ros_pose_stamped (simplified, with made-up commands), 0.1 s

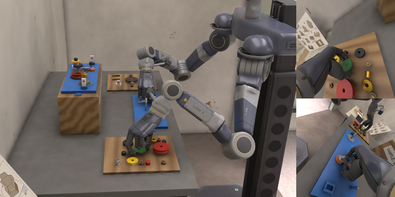R 438 -63 3, 4 7 -100, 0 100 7, 7, tips 18 31 106, 18 61 109, 6 45 63, -10 43 56, -22 41 51. L 509 351 15, 0 0 -100, -91 -42 0, 42, tips 15 -18 124, 24 -75 126, 6 -74 125, -10 -40 67, -21 -39 60. Base. Camera 588 1461 693, -9 -91 -40, -100 9 2
right_pose: {position: {x: 0.4385, y: -0.0629, z: 0.0027}, orientation: {x: 0.001, y: 0.999, z: 0.036, w: 0.019}}
right_gripper: {position: 0.0068}
right_thumb: {thumb_x: 0.0182, thumb_y: 0.0309, thumb_z: 0.1063}
right_index: {index_x: 0.0184, index_y: 0.0606, index_z: 0.1088}
right_middle: {middle_x: 0.0065, middle_y: 0.0448, middle_z: 0.0630}
right_ring: {ring_x: -0.0100, ring_y: 0.0433, ring_z: 0.0556}
right_little: {little_x: -0.0219, little_y: 0.0413, little_z: 0.0507}
left_pose: {position: {x: 0.5085, y: 0.3514, z: 0.0148}, orientation: {x: -0.843, y: 0.538, z: 0.002, w: 0.001}}
left_gripper: {position: 0.0417}
left_thumb: {thumb_x: 0.0152, thumb_y: -0.0182, thumb_z: 0.1245}
left_index: {index_x: 0.0236, index_y: -0.0752, index_z: 0.1256}
left_middle: {middle_x: 0.0064, middle_y: -0.0745, middle_z: 0.1253}
left_ring: {ring_x: -0.0098, ring_y: -0.0401, ring_z: 0.0665}
left_little: {little_x: -0.0214, little_y: -0.0391, little_z: 0.0601}
base: {forward: 0.0000, left: 0.0000, turn_left: 0.000}

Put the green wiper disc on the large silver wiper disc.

right_pose: {position: {x: 0.4395, y: -0.0640, z: 0.0132}, orientation: {x: 0.000, y: 0.999, z: 0.037, w: 0.018}}
right_gripper: {position: 0.0163}
right_thumb: {thumb_x: 0.0172, thumb_y: 0.0229, thumb_z: 0.1063}
right_index: {index_x: 0.0174, index_y: 0.0696, index_z: 0.1078}
right_middle: {middle_x: 0.0065, middle_y: 0.0438, middle_z: 0.0659}
right_ring: {ring_x: -0.0100, ring_y: 0.0422, ring_z: 0.0576}
right_little: {little_x: -0.0211, little_y: 0.0404, little_z: 0.0515}
left_pose: {position: {x: 0.5085, y: 0.3514, z: 0.0144}, orientation: {x: -0.843, y: 0.538, z: 0.002, w: 0.001}}
left_gripper: {position: 0.0241}
left_thumb: {thumb_x: 0.0152, thumb_y: -0.0222, thumb_z: 0.1245}
left_index: {index_x: 0.0236, index_y: -0.0702, index_z: 0.1256}
left_middle: {middle_x: 0.0064, middle_y: -0.0695, middle_z: 0.1253}
left_ring: {ring_x: -0.0098, ring_y: -0.0401, ring_z: 0.0666}
left_little: {little_x: -0.0212, little_y: -0.0391, little_z: 0.0601}
base: {forward: -0.0001, left: 0.0002, turn_left: 0.000}
